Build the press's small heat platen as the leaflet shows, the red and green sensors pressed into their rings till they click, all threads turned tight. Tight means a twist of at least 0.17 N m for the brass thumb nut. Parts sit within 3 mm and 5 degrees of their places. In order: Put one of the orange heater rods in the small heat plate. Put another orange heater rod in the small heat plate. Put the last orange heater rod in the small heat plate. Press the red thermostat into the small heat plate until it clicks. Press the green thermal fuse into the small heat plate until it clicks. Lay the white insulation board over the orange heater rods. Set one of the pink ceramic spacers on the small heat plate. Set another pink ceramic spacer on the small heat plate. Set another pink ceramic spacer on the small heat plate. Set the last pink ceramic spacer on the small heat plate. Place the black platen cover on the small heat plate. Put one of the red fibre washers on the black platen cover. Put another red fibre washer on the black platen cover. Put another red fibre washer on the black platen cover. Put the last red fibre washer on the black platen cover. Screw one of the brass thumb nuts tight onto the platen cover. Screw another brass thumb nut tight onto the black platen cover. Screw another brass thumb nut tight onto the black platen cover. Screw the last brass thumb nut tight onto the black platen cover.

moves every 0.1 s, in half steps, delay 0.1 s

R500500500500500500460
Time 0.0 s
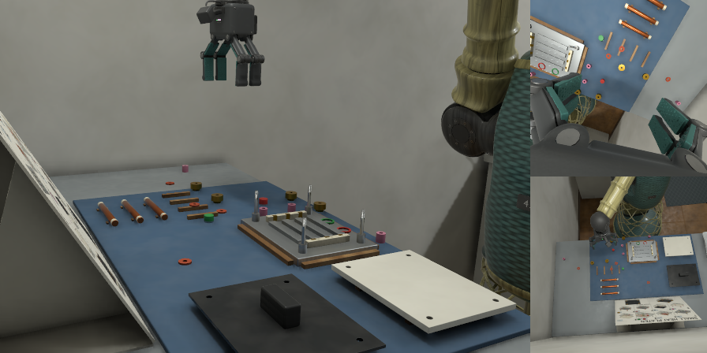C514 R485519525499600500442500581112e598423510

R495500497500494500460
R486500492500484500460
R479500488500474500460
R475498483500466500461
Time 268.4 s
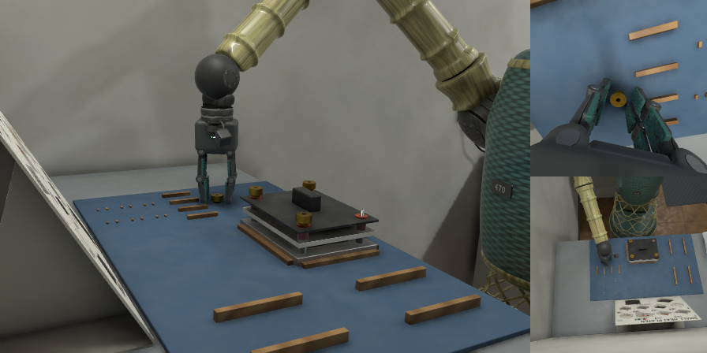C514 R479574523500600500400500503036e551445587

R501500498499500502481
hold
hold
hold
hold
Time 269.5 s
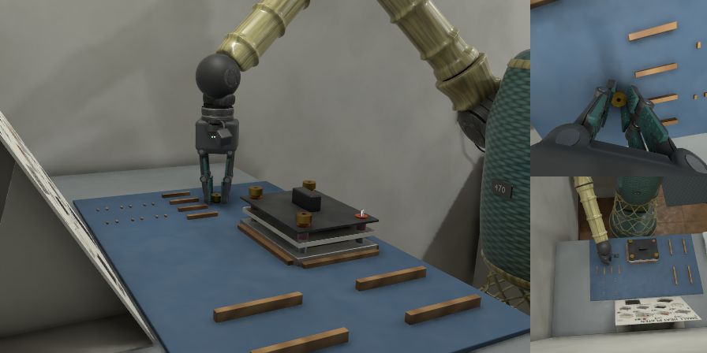C514 R479574522500600499400500503020e551445587

R503438499e521480516
R512414491e532472516
R522410478e540468507
R539420460503498499500e542466492
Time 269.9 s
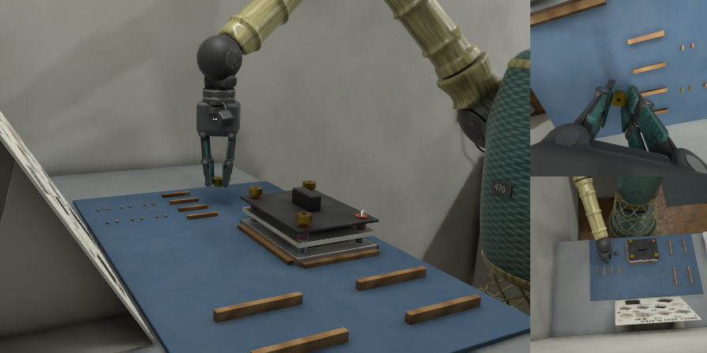C514 R479565522500600499400500503020e556441590

R554440446503496499500e539468481
R563466439500486500500e531478478
R564486437498476499500
R567496435498474499500
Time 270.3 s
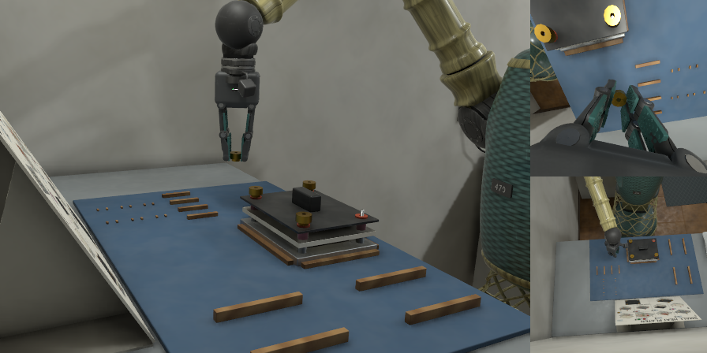C514 R488550513499600500400499500020e564434587

R573498429501478498500
R575498425501482498500
R575500425500484500500
R574500427498484499500
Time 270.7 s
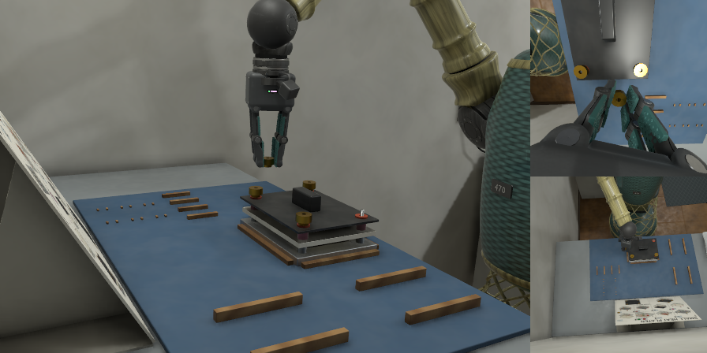C514 R504549498499600501402500483020e569432580

R577500426498482499500
R575500425498482499500
R574500427500482500500
R575498425500484500500
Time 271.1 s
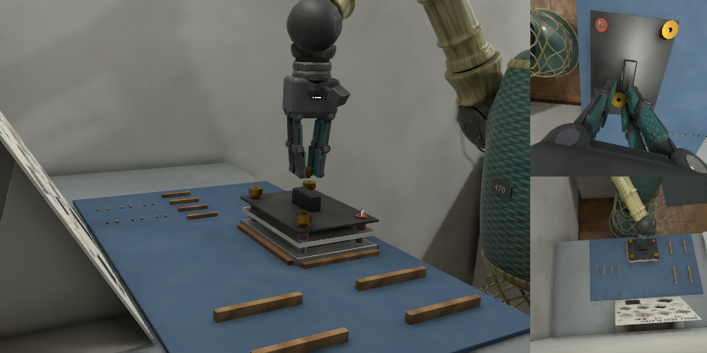C514 R522549480499600500405499468020e573430570

R574500427498484499500
R569500431498482499500
R561502442498484499500
R542514459501490498500
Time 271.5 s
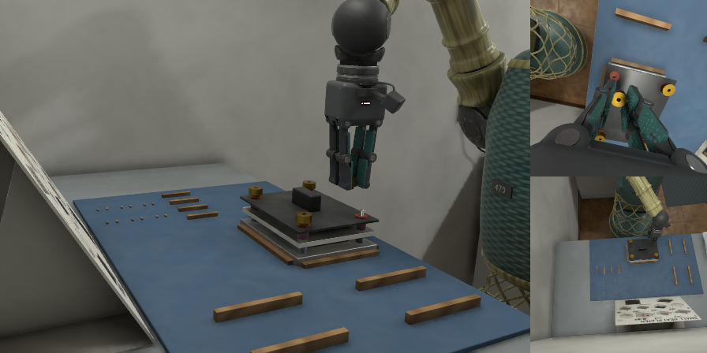C514 R538549464499600500410499456020e578430560

R522524478
R507520492498500499500
R503506499
hold
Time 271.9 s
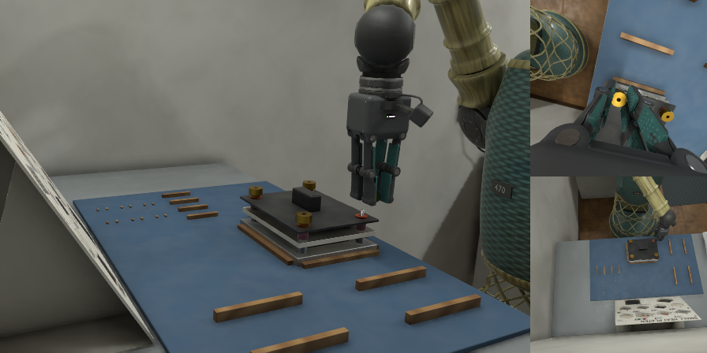C514 R544553458500600501412500452020e579431554

hold
hold
hold
hold
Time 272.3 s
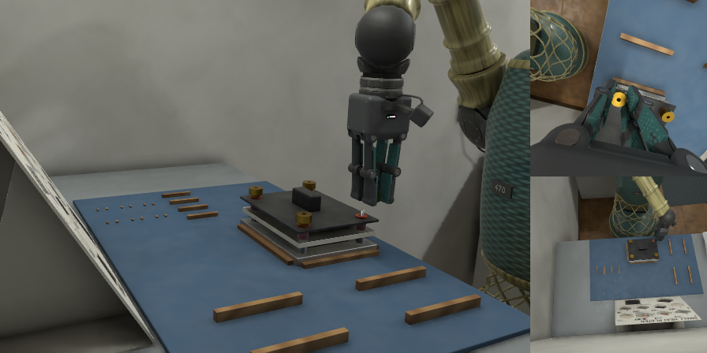C514 R545553458500600500412500452020e579431555

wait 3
R492510514
R485518526
R486518524
R494516515
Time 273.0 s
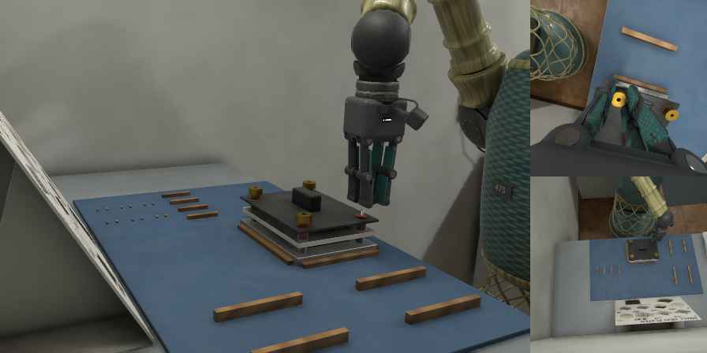C514 R543555461500600500412500453020e577432556

R500516504
R500514500
R500508500
hold
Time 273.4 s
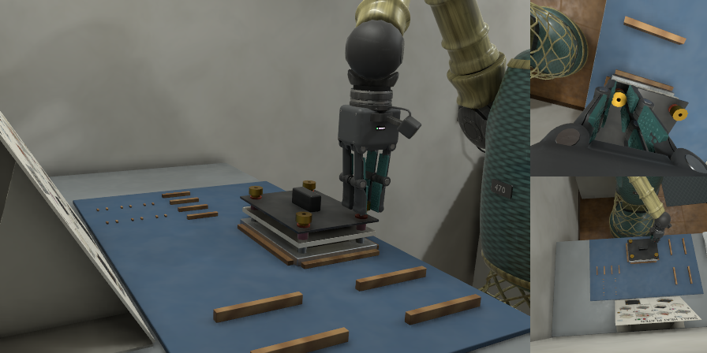C514 R542558463500600500412500452020e576432556

hold
R500502500
R500504500500506500500
R500506500500538500500
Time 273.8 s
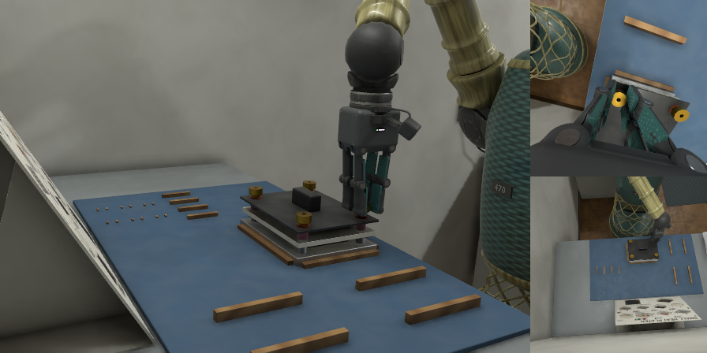C514 R542558463500600500412500452020e576432556

R500506500502574501500
R500506500502590501500
R500506500502586501500e551490460
R500506500502556501500
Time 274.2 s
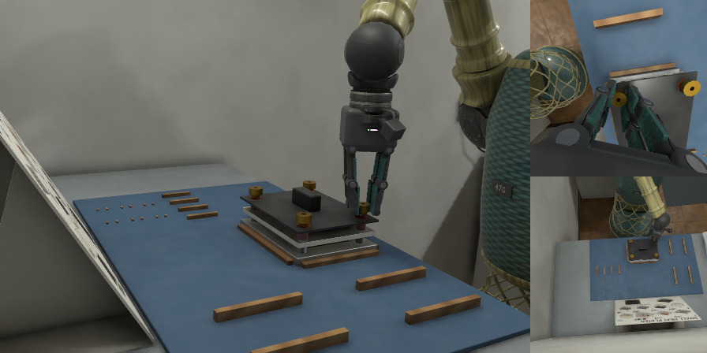C514 R542558463500600500400500504020e585429550

hold
hold
hold
R496504500500502500510
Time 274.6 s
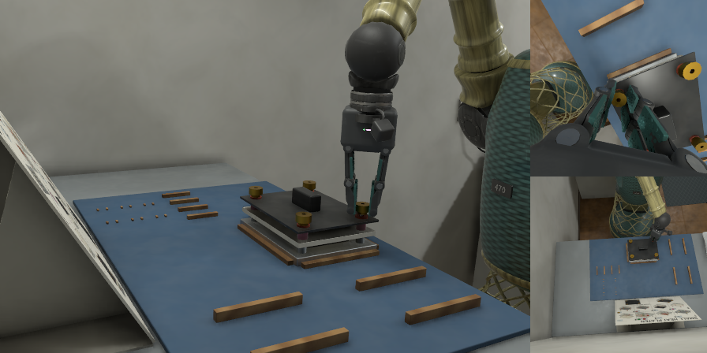C514 R542558463500600500402500519020e589429547

R492504498500500500505
R489504482500496500500
R493500468500494500500
R498498471500492500500
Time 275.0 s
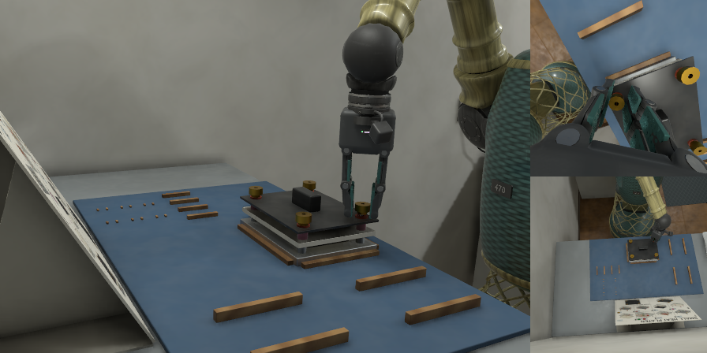C514 R541559461500600500402500518026e588430546

R506498490500492500500
R511500518499492502500
R511498536499492502500
R508498546500492500500
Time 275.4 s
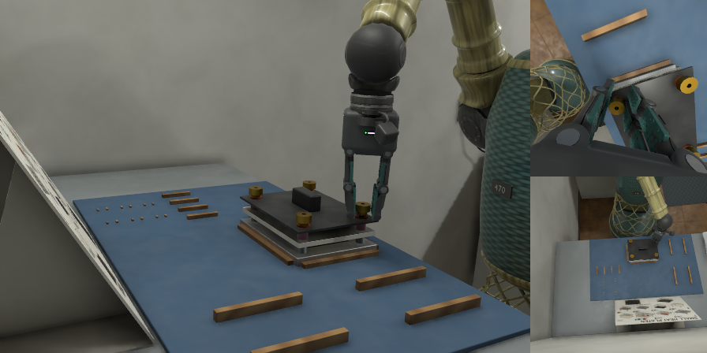C514 R542559461500600500401500512026e587430546

R506500545500492500500
R498500529500492500500
R491498508501490498500
R489500482501490498500
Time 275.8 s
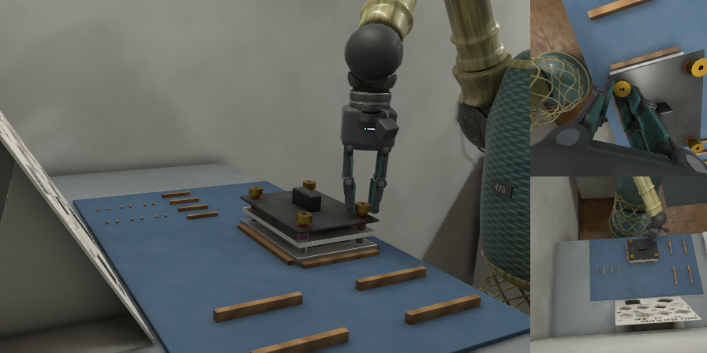C514 R542559468499600499400499507025e587428552

R491500463500492500500
R494500450499494502500
R497498452499492502500
R504500472499492502500
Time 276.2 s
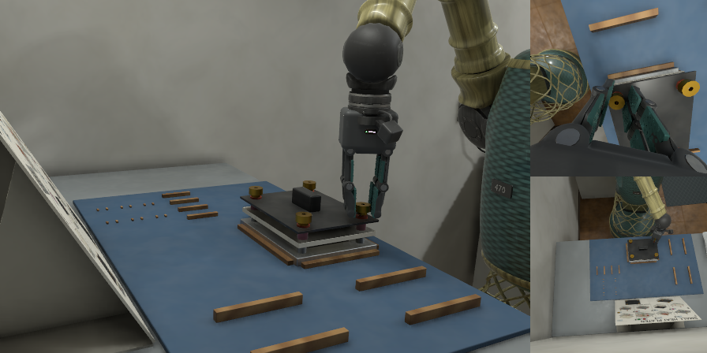C514 R542559460501600500400501499026e584430549

R507500492499492502500
R508500518500492500500
R502498536500492500500
R499498546500492500500
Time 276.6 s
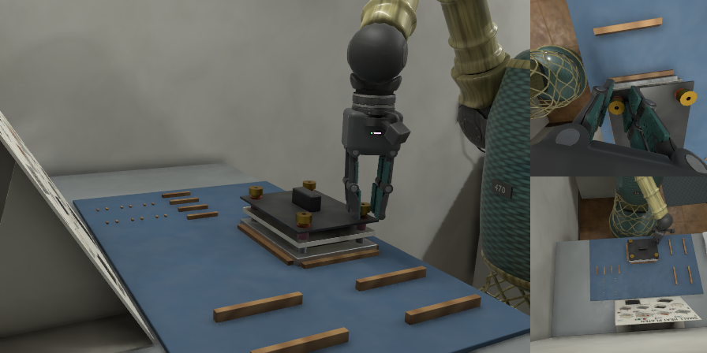C514 R543559460500600500400500493026e583431549

R498498545500492500500
R491500527500492500500
R490500506500492500500
R493500480500492500500
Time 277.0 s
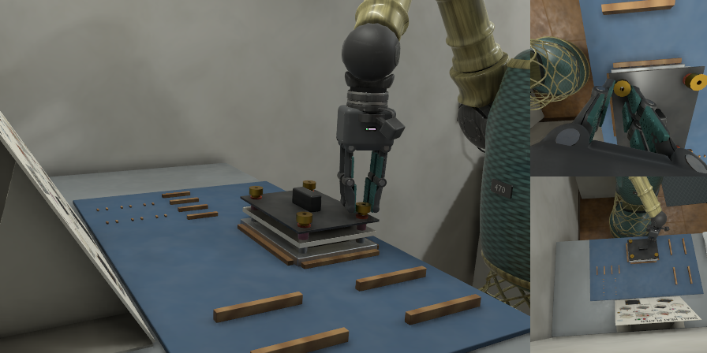C514 R542559468500600500401500486026e582429556

R497500461500492500500
R502500453502492501500
R506500453499492502500
R510500471499492502500
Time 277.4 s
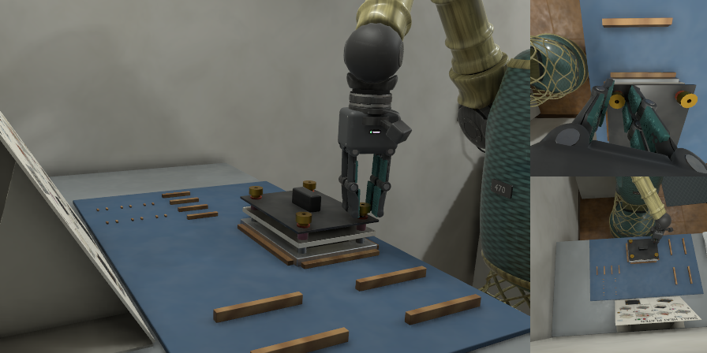C514 R542559462500600501402501481026e580432552

R508498493499492502500
R503498518500492500500
R497500537500492500500
R490500545498492499500
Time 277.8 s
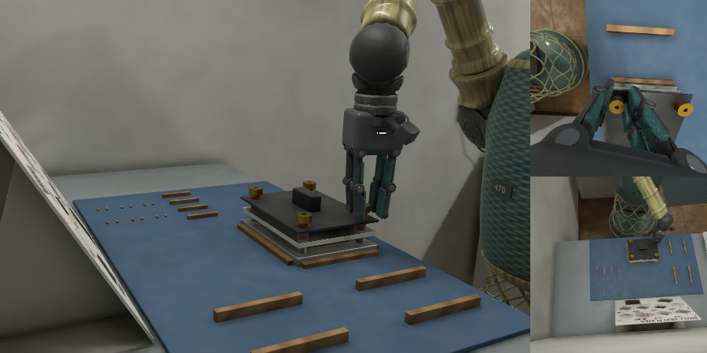C514 R543559460500600501403500474026e580432551

R489498544500492500500
R486498524500492500500
R489498503501492498500
R498500480501492498500
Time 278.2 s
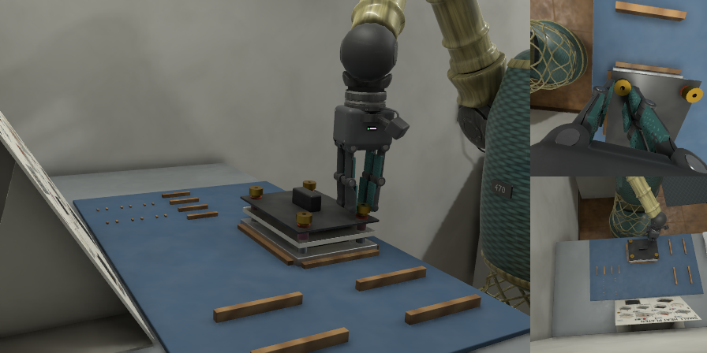C514 R540559468500600500405500468026e577431558

R506500462500492500500
R513500452499492502500
R514500455499492502500
R515500474499492502500
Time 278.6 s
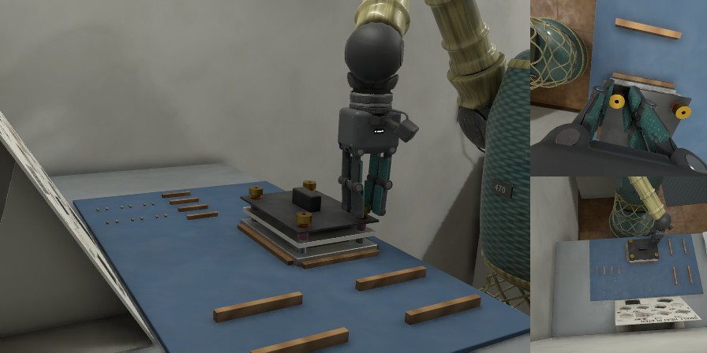C514 R542559462500600500407501462026e576433555

R512500495499492502500
R501500519500492500500
R489500535500492500500
R481500545500492500500
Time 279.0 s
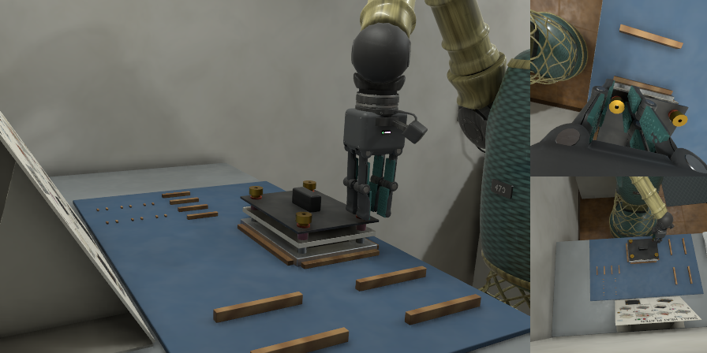C514 R543559461500600500410500456026e576433554

R481500542500492500500
R483500522501492498500
R488500500501492498500
R503500479500492500500
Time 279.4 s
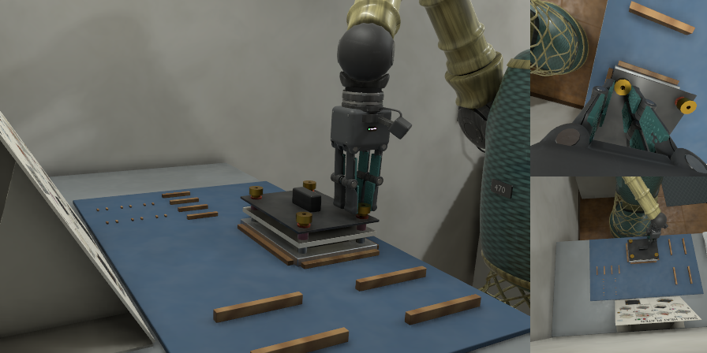C514 R539559467500600500413500450026e573433561

R514500464500492500500
R520500456500492500500
R521500459499492502500
R522500478499492502500
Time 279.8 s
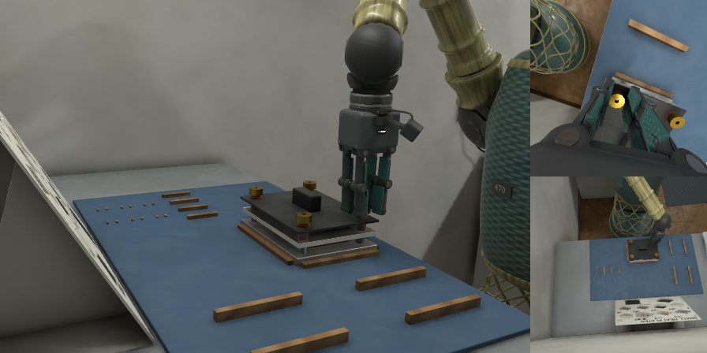C514 R542559462501600501416501445026e572435557

R514498496499492502500
R496500519498492499500
R483500534498492499500
R474500541500492500500
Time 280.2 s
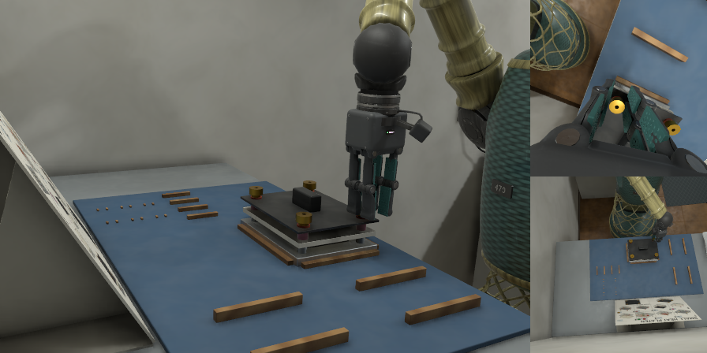C514 R544559461500600500421500439026e572435557

R473500535500492500500
R478498518500492500500
R485498503500492500500
Re487508499
